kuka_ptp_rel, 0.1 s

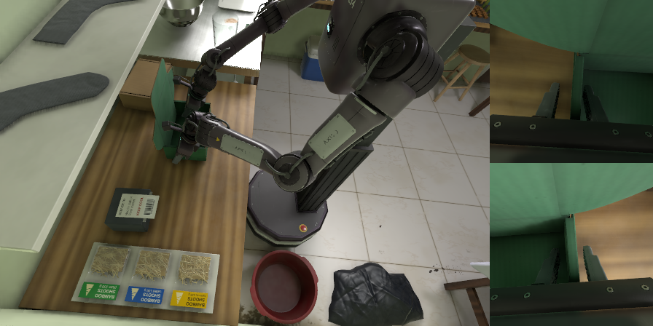R joints 37 24 -63 72 -32 -55 88, 579 -118 26, 45 -8 -89, 0 -100 9, 34. L joints 29 21 -51 73 -24 -59 70, 580 116 27, 45 7 -89, -1 -100 -8, 34. Torso joints 876. Base. Camera 395 626 824, -8 -53 -85, -100 -1 10

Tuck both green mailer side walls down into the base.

R: PTP_REL {A1 -0.07, A2 0.07, A3 -0.31, A4 -0.03, A5 0.42, A6 0.12, A7 -0.08}
L: PTP_REL {A1 0.04, A2 -0.12, A3 -0.50, A4 -0.36, A5 0.58, A6 0.28, A7 -0.08}
